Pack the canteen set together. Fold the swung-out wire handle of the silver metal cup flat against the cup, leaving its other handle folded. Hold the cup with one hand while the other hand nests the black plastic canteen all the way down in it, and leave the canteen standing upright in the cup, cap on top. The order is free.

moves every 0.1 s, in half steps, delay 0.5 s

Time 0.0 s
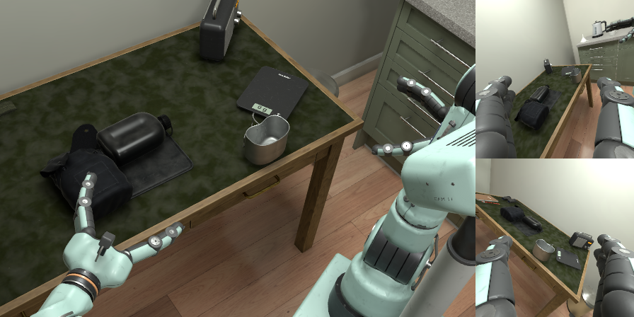C549 R604733490413516546538463585152t500408677i515590678m485590678e614655428 L460717408530517594591526466152t500592677i515409678m485409678e503660299

hold
L502502506498500500500t500496500i500504500m500504500
L509508515494502502500t500493500i500508500m500508500
L518516533486502505500t500490500i500510500m500510500
L528522550480504507500t500490500i500510500m500510500
L539530565475506510500t500491500i500510500m500510500
L546536577469506510500t500493500i500504500m500504500
L548538583467506512500t500494500i500504500m500504500
L548538585467506514500t500499500i500499500m500499500
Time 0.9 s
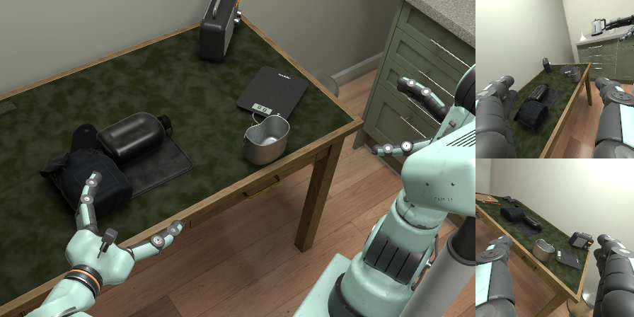C549 R604733490413516546538463585152t500408677i515590678m485590678e614655428 L462718410531520593590525465148t500587677i515416678m485416678e503660299

L548540587467506514500t500497502i500508501m500508501
L548540587467506512500t500503500i500501500m500501500
L550540587465506513500t500499499i500503499m500503499
L550540587465506513500t500495500i500503500m500503500
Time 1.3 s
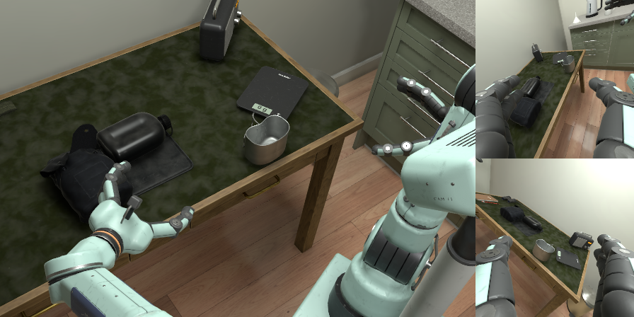C549 R604733490413516546538463585152t500408677i515590678m485590678e614655428 L470726424533540585587523456127t500575677i515425678m485425678e501659304

L550540587467506512500t500481501i500513501m500513501
L550540587469506512500t500499500i500499500m500499500
L550542587474506508500e523520621
L548542585484508503500t500509498i500493499m500493499e520526613
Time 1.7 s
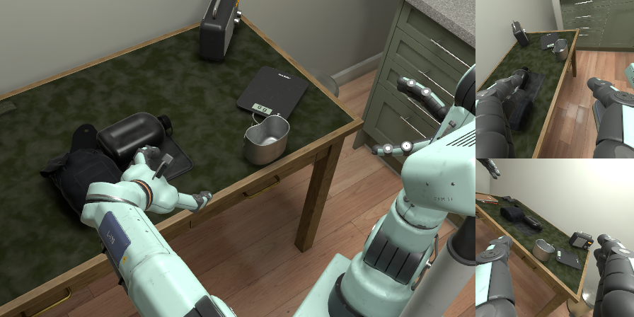C549 R604733490413516546538463585152t500408677i515590678m485590678e614655428 L480735443532563571582519446123t500574678i515429679m485429679e497659318

L546544585494508496500e505534596
L546544583503506490500
L546546581511506483500
L546546581517506481500
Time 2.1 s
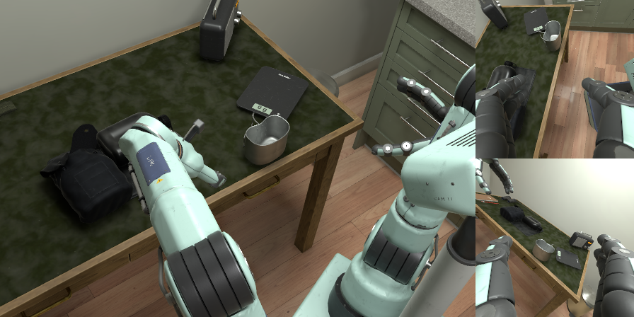C549 R604733490413516547538463584152t500408677i515590678m485590678e614655428 L491744461530581551577511438109t500566678i515434679m485434679e497661342

L544546581519506479500
L546544583519506479500
L544544583519506479500
L546544583519506479500
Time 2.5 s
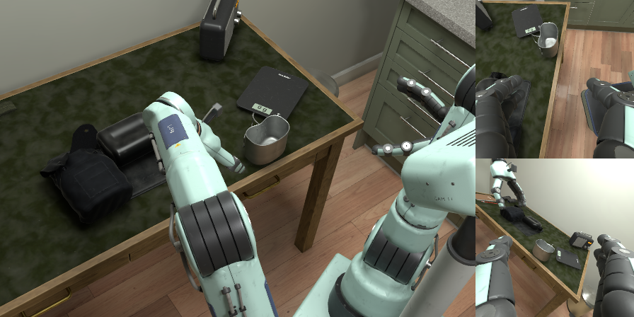C549 R604733490413516546538463585152t500408677i515590678m485590678e614655428 L501754479536581546574505433120t500572676i515430678m485430678e499668364

L544548579519506479500
L539556571519506479500
L532560558519506479500
L527558544519504479500
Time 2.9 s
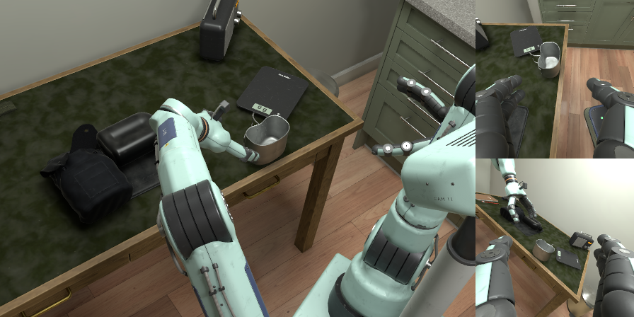C549 R604733490413516546538463585152t500408677i515590678m485590678e614655428 L512763497549570552571502429120t500572676i515429678m485429678e492680378

L518548529515504483500
L509536515511502487500
L502520506
L500508502504500496500
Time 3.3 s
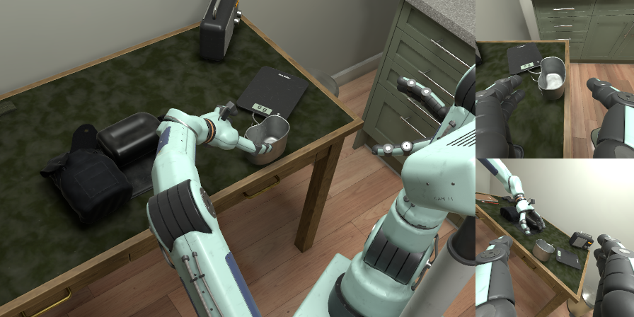C549 R604733490413516546538463585152t500408677i515590678m485590678e614655428 L521774514562555556567500426120t500572676i515429678m485429678e485698392

L500498500502500498500
hold
hold
hold
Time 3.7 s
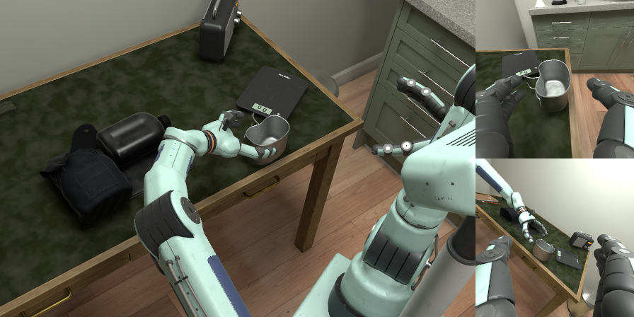C549 R604733490413516546538463585152t500408677i515590678m485590678e614655428 L525784519569544558565500424120t500572676i515429678m485429678e479715398

L502510504t500495500i500502500m500502500
L507522508t500492500i500505500m500505500
L515538513t500494500
L519548519i500505500m500505500
L524556520i500505500m500505500
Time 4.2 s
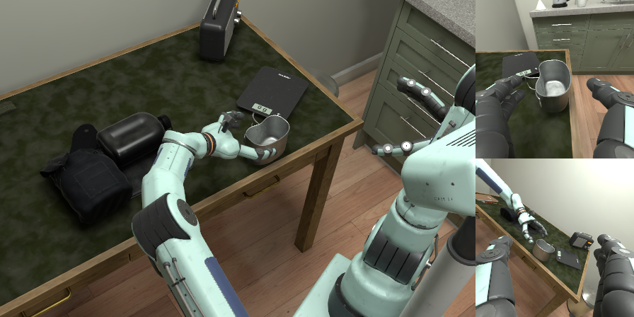C549 R604733490413516546538463585152t500408677i515590678m485590678e614655428 L525784519569542559565500424120t500572676i515429678m485429678e477717398

L522554521
L515542515t500498500
L509528509t500497500i500504500m500504500
L504512506t500501500i500501500m500501500
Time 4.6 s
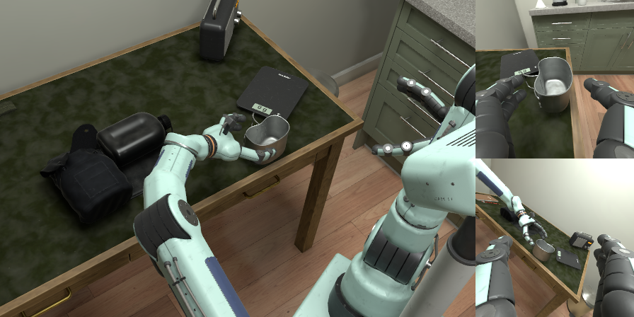C549 R604733490413516546538463585152t500408677i515590678m485590678e614655428 L527788521569542559565500424110t500566676i515433678m485433678e478720400

Lt500500501i500501500m500501500
Li500499500m500499500
Lt500499500
Lt500498500i500502500m500502500
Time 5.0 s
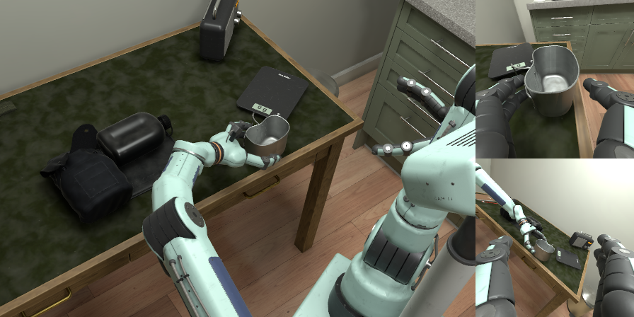C549 R604733490413516546538463585152t500408677i515590678m485590678e614655428 L531800525569542558564500423105t500565676i515438678m485438678e481730405

Lt500495500i500506500m500506500
Lt500492500i500509500m500509500
Lt500490500i500511500m500511500
Lt500491500i500511500m500511500
Lt500493500i500512500m500512500
Lt500506500i500512500m500506500
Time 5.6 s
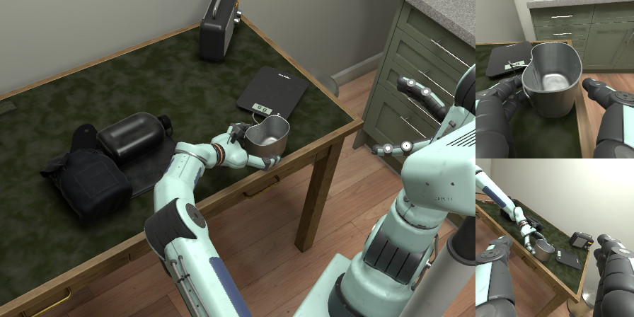C549 R604733490413516546538463585152t500408677i515590678m485590678e614655428 L532801526569542559565500424102t500563677i515439678m485439678e481731406

Lt500494499i500506499m500507499
Lt500482498i500510498m500512498
Lt500470495i500513497m500516497
Lt500474496i500515497
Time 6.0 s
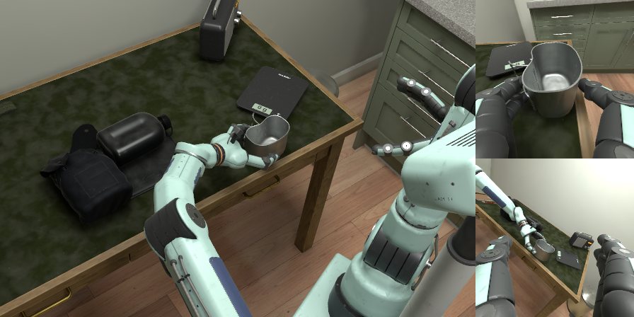C549 R604733490413516546538463585152t500408677i515590678m485590678e614655428 L532801526569542559565500424081t500554677i515450678m485450678e481731406

Lt500472496i500520497m500521497
hold
hold
R488500505500498498500 L498498500500498500500
